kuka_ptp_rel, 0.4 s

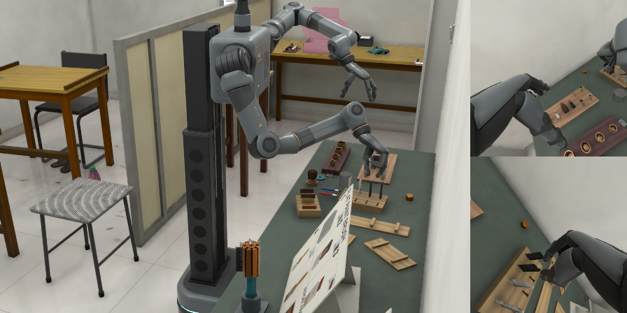R joints 20 14 -38 94 -20 -93 41, 567 -154 113, -7 -41 -91, 98 -17 0, 7, tips 16 30 124, 25 62 125, 6 44 75, -13 40 67. L joints 60 100 -63 126 -99 43 -137, 472 193 284, -3 -16 -99, -98 18 0, 96, tips 17 13 122, 29 -106 123, 6 -107 125, -18 -107 121. Torso joints 719. Base. Camera 583 -1856 885, -27 88 -39, 96 29 -1

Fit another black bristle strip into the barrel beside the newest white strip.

R: PTP_REL {A1 -0.96, A2 -0.10, A3 -0.82, A4 -2.71, A5 -0.68, A6 2.94, A7 1.83}
R: GRIP(6.4)
L: PTP_REL {A1 -0.03, A2 0.06, A3 -0.01, A4 0.00, A5 0.05, A6 -0.07, A7 -0.07}
